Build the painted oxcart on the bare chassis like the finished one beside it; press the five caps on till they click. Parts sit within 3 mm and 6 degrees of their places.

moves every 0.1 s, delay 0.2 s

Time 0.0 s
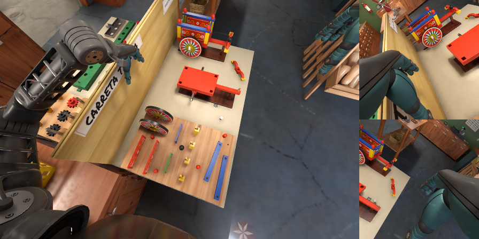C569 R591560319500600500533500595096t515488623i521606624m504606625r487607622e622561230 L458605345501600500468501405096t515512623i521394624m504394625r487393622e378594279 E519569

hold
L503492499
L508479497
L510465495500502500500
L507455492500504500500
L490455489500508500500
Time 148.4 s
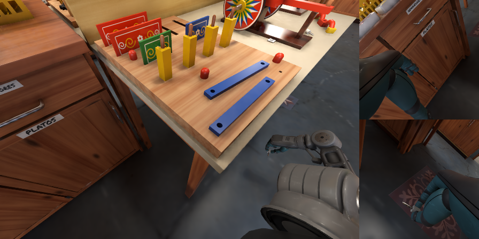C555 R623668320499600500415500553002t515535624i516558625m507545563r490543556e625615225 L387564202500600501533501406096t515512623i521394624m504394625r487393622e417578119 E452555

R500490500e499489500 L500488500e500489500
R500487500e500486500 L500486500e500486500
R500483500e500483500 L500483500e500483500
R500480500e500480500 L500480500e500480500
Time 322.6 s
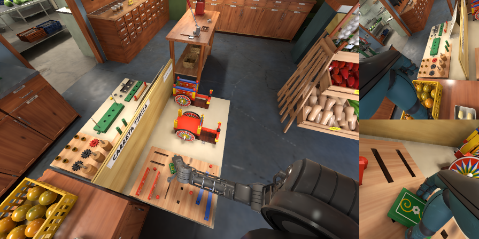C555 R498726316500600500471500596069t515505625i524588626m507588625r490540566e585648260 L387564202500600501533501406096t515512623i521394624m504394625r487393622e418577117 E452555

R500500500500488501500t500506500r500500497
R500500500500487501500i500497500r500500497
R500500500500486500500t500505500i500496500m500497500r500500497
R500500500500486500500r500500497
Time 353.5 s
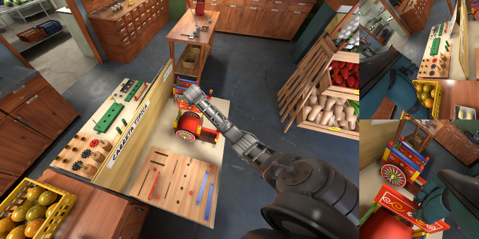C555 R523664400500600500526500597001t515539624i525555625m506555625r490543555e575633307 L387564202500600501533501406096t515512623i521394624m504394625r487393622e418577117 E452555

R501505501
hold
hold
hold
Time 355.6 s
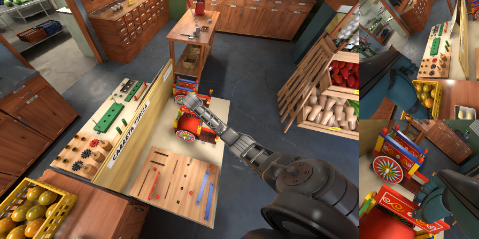C555 R524678402506600503531495595001t516539625i525554625m506555625r490543555e572634306 L387564202500600501533501406096t515512623i521394624m504394625r487393622e418577117 E452555

R501518501
R501524500
R500525500
R500523500
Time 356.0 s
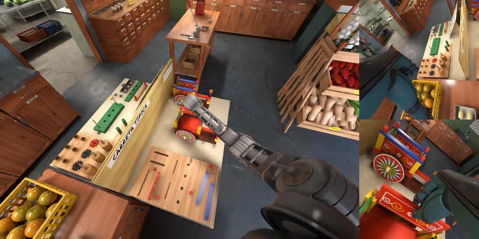C555 R525683402505600503531495595001t516539625i525554625m506555625r490543555e571635305 L387564202500600501533501406096t515512623i521394624m504394625r487393622e418577117 E452555

R500518500
R500512500
R500508500
R500504500
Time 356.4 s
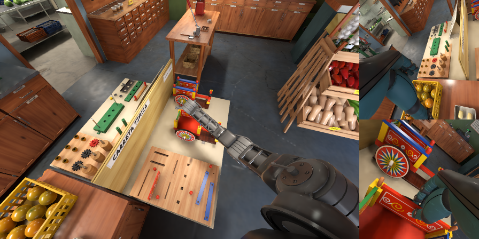C555 R525692402506600503531495595001t516539625i525554625m506555625r490543555e569635304 L387564202500600501533501406096t515512623i521394624m504394625r487393622e418577117 E452555

hold
hold
Rt502510497i498495498m500495498
Rt501500500i500499500m500499500
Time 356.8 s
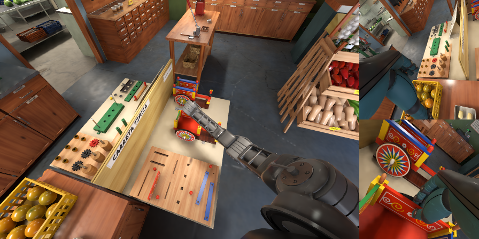C555 R525693403505600503531495595001t516539625i525554625m506555625r490543555e569635304 L387564202500600501533501406096t515512623i521394624m504394625r487393622e418577117 E452555

Rt500498500i500502500m500502500
Rt500496500i500504500m500504500
Rt500491499i500512500m500511499r500499503
R500500500t500486500i500515500m500514500r500499505
Rt500489500i500511500m500511500r500499506
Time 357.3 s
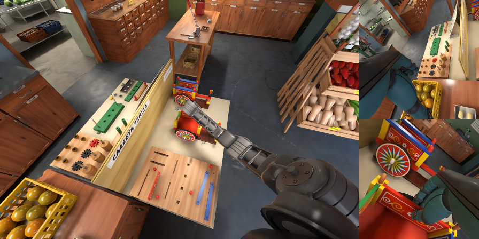C555 R525694402505600503531495595006t516536625i525556625m506557625r490543555e569635304 L387564202500600501533501406096t515512623i521394624m504394625r487393622e418577117 E452555

Ri499505500m500505500r500499506
Rt500499500m500501500r500499505
Rr500499504
hold
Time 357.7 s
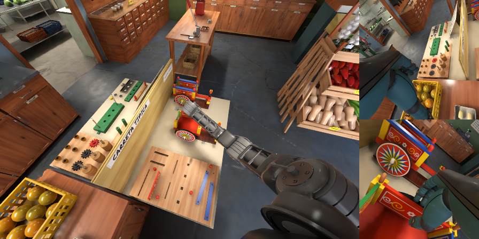C555 R525694402505600503531495595031t515524625i524570626m506570625r490541562e569635304 L387564202500600501533501406096t515512623i521394624m504394625r487393622e418577117 E452555

hold
R500492500
R500479499500499500500e509498502
R494477488500495500500e514501497
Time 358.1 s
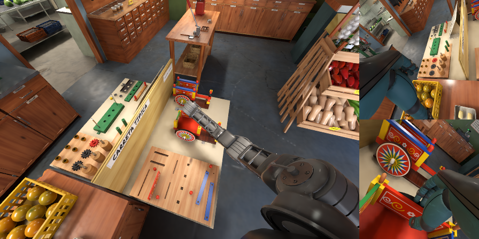C555 R525693402505600503531495595031t516524625i524570626m506570625r490540566e569635304 L387564202500600501533501406096t515512623i521394624m504394625r487393622e418577117 E452555

R484488469500490501500e517508486
R476501454499486501500e518512478
R473507448499484500500e518512476
R473509448500482501500e518509477
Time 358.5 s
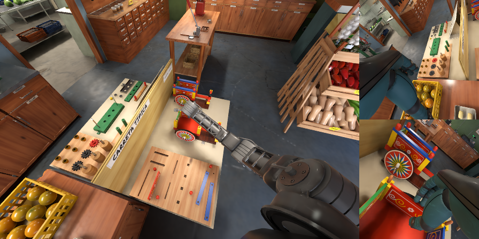C555 R520686393504600504521495598031t516524625i524570626m506570625r490540566e575637302 L387564201500600501533501406096t515512623i521394624m504394625r487393622e418577117 E452555

R473511448499480501500e518507479
R473510448499479501500e516505483
R472510448499478501500e515503485
R472510447499477501500e514501488
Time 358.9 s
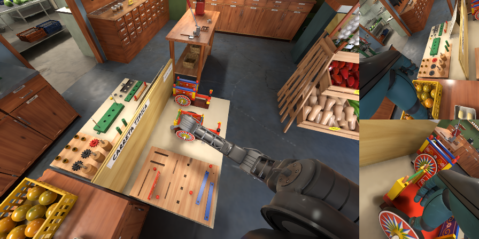C555 R506691368502600504489496599031t516524625i524570626m506570625r490540566e584641290 L387564202500600501533501405096t515512623i521394624m504394625r487393622e418577117 E452555

R472510448499477500500
R473510448499476500500
R473510448498476501500
R473510448498477501500
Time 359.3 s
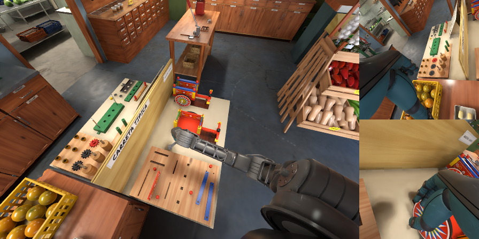C555 R495695348501600504459497591031t516524625i524570626m506570625r490540566e588642286 L387564202500600501533501406096t515512623i521394624m504394625r487393622e418577117 E452555

R472509448499477500500
R472509448499477500500
R472509449499478500500e492501503
R472510448498479500500
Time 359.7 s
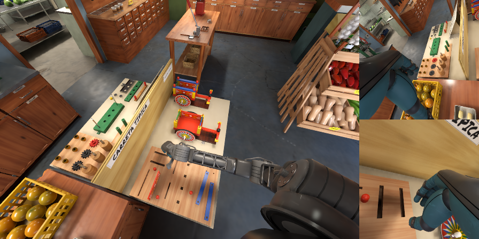C555 R482700322500600502427499568031t516524625i524570626m506570625r490540566e588643284 L387564202500600501533501406096t515512623i521394624m504394625r487393622e418577117 E452555

R472510448498480500500
R472509449499482501500
R474509451499484500500
R480513461499488500500
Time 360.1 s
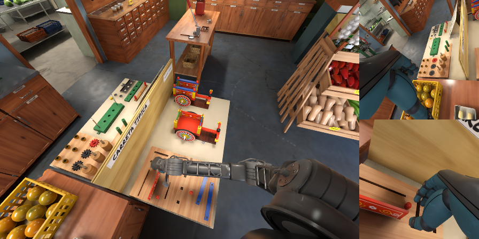C555 R471704302500600501411500546031t516524625i524570626m506570625r490540566e584644284 L387564202500600501533501406096t515512623i521394624m504394625r487393622e418577117 E452555

R488518477499492500500
R495516490500495500500
R498508497
hold
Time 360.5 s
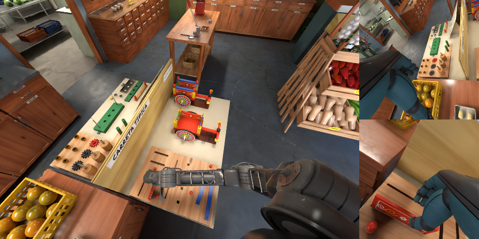C555 R464710288501600500405501531031t516524625i524570626m506570625r490540566e577646281 L387564202500600501533501406096t515512623i521394624m504394625r487393622e418577117 E452555

hold
hold
R502504501t499506500i500494500m500495500
R503509501
R502512500t500506500i500494500m500495500
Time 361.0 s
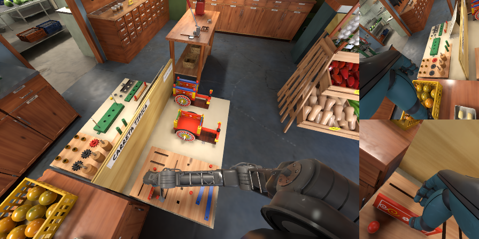C555 R464711287500600500405500530031t516524625i524570626m506570625r490540566e576646281 L387564202500600501533501406096t515512623i521394624m504394625r487393622e418577117 E452555

R500512499499499501500t500505500i500494500m500495500
R500510500t500505500i500494500m500495500
R500507501500500500500t500505500i500494500m500495500
R500504500t500505500i500494500m500495500
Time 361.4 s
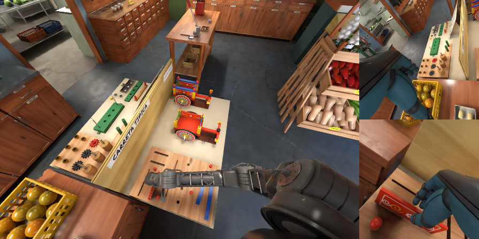C555 R464716287500600499405500530016t515531625i524562626m506563625r490540566e576646281 L387564202500600501533501406096t515512623i521394624m504394625r487393622e418577117 E452555

R500502499t500505500i500494500m500495500
R500501500t500505500i500493500m500495500
Ri500497500m500495500
Rt500501499i500499499m500495500
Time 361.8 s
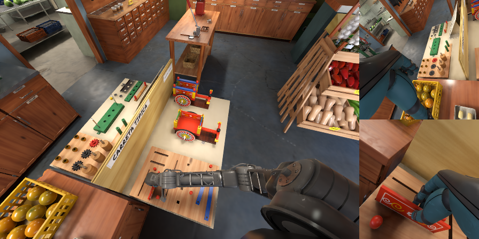C555 R464718288500600499405500530004t515537625i524555627m506556625r490540566e575647280 L387564202500600501533501406096t515512623i521394624m504394625r487393622e418577117 E452555

Rt500507498i499493498m500498499
Rt501516494i499492497m500497497r500500498
Rt502524491i498491496m499495496r500500497
R500498500t503524491i497489495m499493496
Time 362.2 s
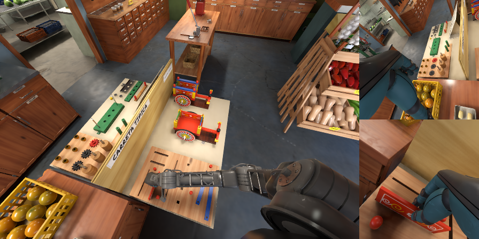C555 R464718288500600499405500530002t515536625i525553626m506554625r490540565e575647280 L387564202500600501533501406096t515512623i521394624m504394625r487393622e418577117 E452555

R501487501500501500500t502522492i496488495r500500497
R503475505500503500500r500500497
R511471519500509500500i495487495
R520473534500514500500t503521492r500500497
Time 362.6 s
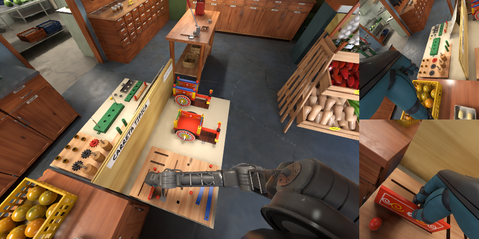C555 R465714288500600499405500531001t515538625i525553626m506555625r490540562e576646280 L387564202500600501533501406096t515512623i521394624m504394625r487393622e418577117 E452555

R525475543500517500500e521494507
R526476546500520500500e519494506
R526477546500522499500r500501498
R527478545500523499500
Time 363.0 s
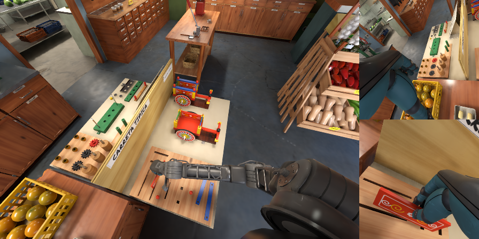C555 R473702303499600500414499551001t514539625i524553626m506555625r490540559e584644282 L387564202500600501533501406096t515512623i521394624m504394625r487393622e418577117 E452555

R527477546501525500500
R527477546501526500500r500501499
R526477545500526499500
R526477546500526499500
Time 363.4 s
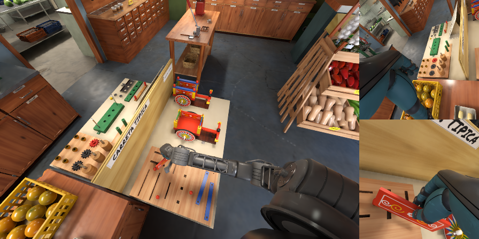C555 R486691325499600500442499581001t514539625i524553626m506555625r490542557e590643282 L387564202500600501533501406096t515512623i521394624m504394625r487393622e418577117 E452555

R526477547501526500500t504521492r500501499e493500506
R526477546501526500500
R526477546500525499500
R525477545500524499500
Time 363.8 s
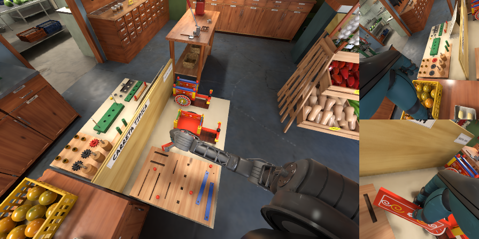C555 R496682343499600501473499596001t514539625i524553626m506555625r490543556e588643282 L387564202500600501533501406096t515512623i521394624m504394625r487393622e418577117 E452555

R526477546500522499500
R526477545500521499500
R525478544501519500500e488493521
R522482539501516500500
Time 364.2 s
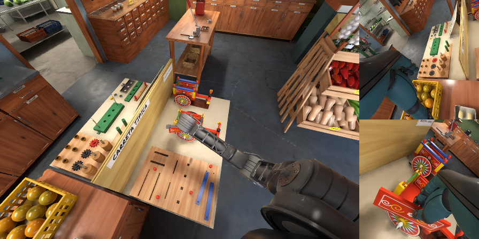C555 R508672363500600500508500600001t514539625i524553626m506555625r490543556e582643287 L387564202500600501533501406096t515512623i521394624m504394625r487393622e418577117 E452555

R517495528500511499500
R508508515500507499500
R503509505
hold
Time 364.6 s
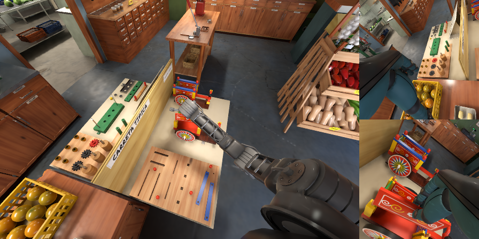C555 R517668378500600500530500595001t514539625i524553626m506555625r490543556e577640295 L387564202500600501533501406096t515512623i521394624m504394625r487393622e418577117 E452555

R500500501
hold
R500500500501501500500
R500499498502505500500
R499499496502508500500
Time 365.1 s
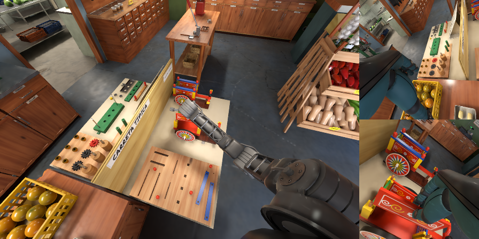C555 R517669378500600501530499595001t514539625i524553626m506555625r490543556e576640295 L387564202500600501533501406096t515512623i521394624m504394625r487393622e418577117 E452555

hold
R500501500501502500500
R501504500
R500507499
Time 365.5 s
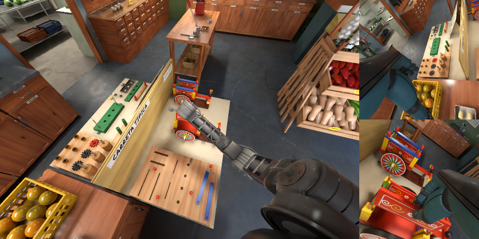C555 R517668378500600503537497593001t514539625i524553626m506555625r490543556e575641294 L387564202500600501533501406096t515512623i521394624m504394625r487393622e418577117 E452555

R500510500
R500511500
R500511500
R500511500
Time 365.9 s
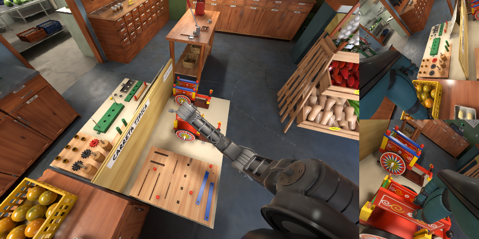C555 R517672378500600504538496592001t514539625i524553626m506555625r490543556e575642293 L387564202500600501533501406096t515512623i521394624m504394625r487393622e418577117 E452555

R500509500
R500507500t505521492m499491495
R500506500
R500506500
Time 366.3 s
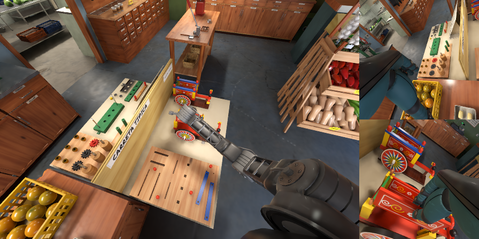C555 R517676378500600504538496592001t514539625i524553626m506555625r490543556e575642292 L387564202500600501533501406096t515512623i521394624m504394625r487393622e418577117 E452555

hold
hold
hold
R501508500
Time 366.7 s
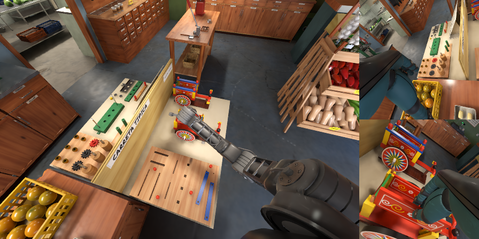C555 R517678378500600504538496592001t514538625i524553626m505555625r490543556e575642291 L387564202500600501533501406096t515512623i521394624m504394625r487393622e418577117 E452555

R501517501499499500500
R500523500
R500524500
R500523500e501500498
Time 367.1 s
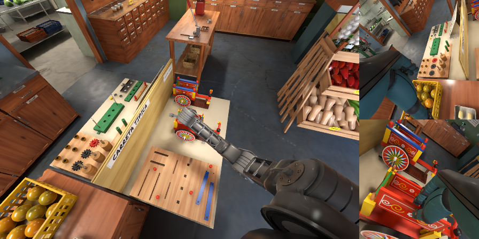C555 R517683378500600503537497593001t514538625i524553626m505555625r490543556e575643291 L387564202500600501533501406096t515512623i521394624m504394625r487393622e418577117 E452555

R500519500e501500500
R500512501
R500508500
R500504500
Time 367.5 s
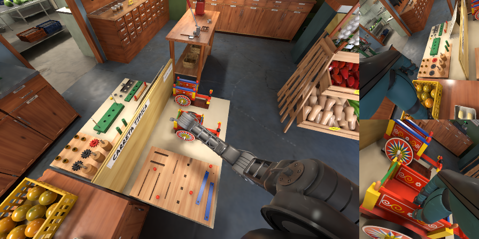C555 R517691378501600503537497593001t514538625i524553626m505555625r490543556e575643290 L387564202500600501533501406096t515512623i521394624m504394625r487393622e418577117 E452555

hold
hold
Rt503516495i498490497m500493497
Rt501505499i499497499m500498499
Rt500499500i500501500m500501500
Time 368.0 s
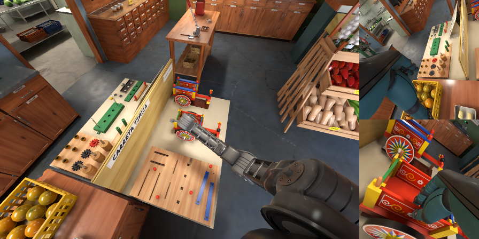C555 R517693378500600503537497593001t514538625i524553626m505555625r490543556e574643290 L387564202500600501533501406096t515512623i521394624m504394625r487393622e418577117 E452555

Rt500497500i500504500m500503500
Rt500496499i500504499m500506500
Rt501486498i500521498m500517500r500498504
Rt501478498i500528497m500521500r500499505
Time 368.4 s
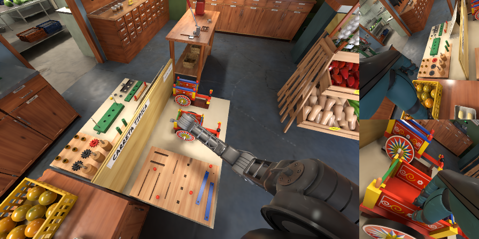C555 R517693378500600503537497593004t514535625i524553626m505556625r490543556e574643290 L387564202500600501533501406096t515512623i521394624m504394625r487393622e418577117 E452555

Rt501483500i500521499m501516500r500499505
Rt500492500r500499506
Rr500499505
Rr500499504
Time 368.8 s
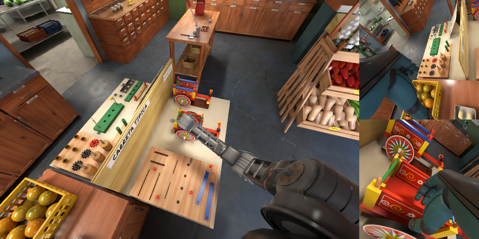C555 R517693378500600503537497593045t515517624i524578624m505576625r490542560e574643290 L387564202500600501533501406096t515512623i521394624m504394625r487393622e418577117 E452555

hold
R500497500
R500486499
R501476495500497500500
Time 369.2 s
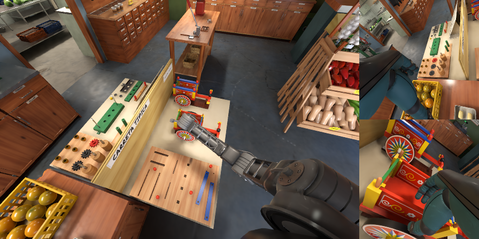C555 R517693378500600503537497593048t515516624i524578625m506578625r490540565e574643290 L387564202500600501533501406096t515512623i521394624m504394625r487393622e418577117 E452555

R506482477500491500500
R512495456500486500500
R514506443500481500500e552498468
R514509442500478500500e556491469
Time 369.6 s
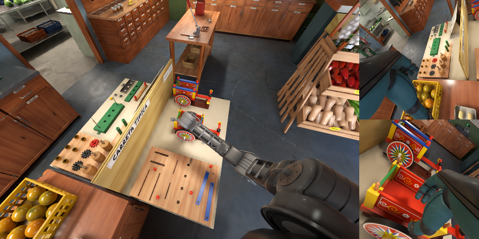C555 R518686371500600503529497596048t515516624i524578625m506578625r490540566e584644284 L387564202500600501533501406096t515512623i521394624m504394625r487393622e418577117 E452555

R514510442499475500500e555484472
R513511442499474500500i500499500e554477475
R514510442499473500500e552471480
R514509441499473500500e549466485
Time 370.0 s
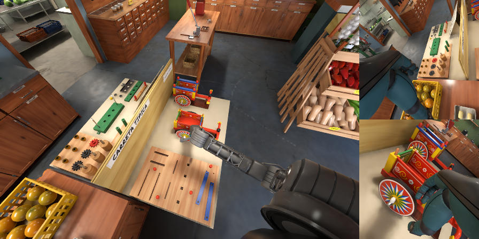C555 R524689349500600503499497600048t515516624i524578625m506578625r490540566e602640274 L387564201500600501533501406096t515512623i521394624m504394625r487393622e418577117 E452555

R514507441499472500500
R513506442499472500500
R514505442499473500500
R513507442499473500500
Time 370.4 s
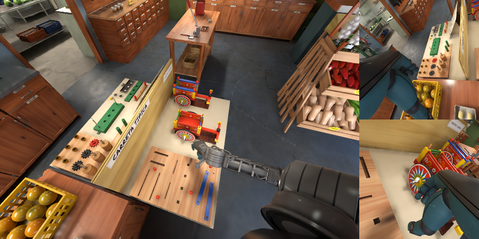C555 R530693320499600502454498589047t515516624i524578625m506578625r490540566e628622267 L387564201500600501533501406096t515512623i521394624m504394625r487393622e418577117 E452555

R512517446499474500500e518473505
R510530453500476500500e508486506
R508541463500479500500
R506546473499482500500
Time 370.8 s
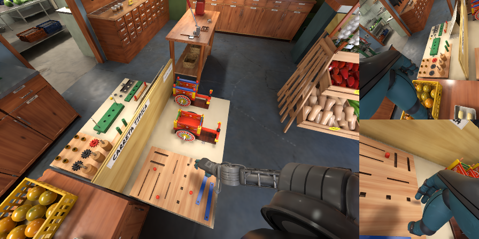C555 R535697298499600501426499567047t515516624i524578625m506578625r490540566e635611267 L387564202500600501533501406096t515512623i521394624m504394625r487393622e418577117 E452555

R503540486499487500500
R501529494500492500500
R500516498
hold
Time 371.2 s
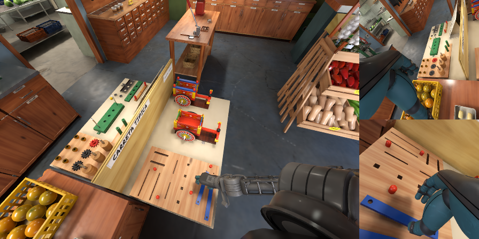C555 R538717285499600500410499544047t515516624i524578625m506578625r490540566e632615269 L387564202500600501533501406096t515512623i521394624m504394625r487393622e418577117 E452555

hold
hold
R502504501500499499500t500505500i500496500m500495500
R503508501500498499500
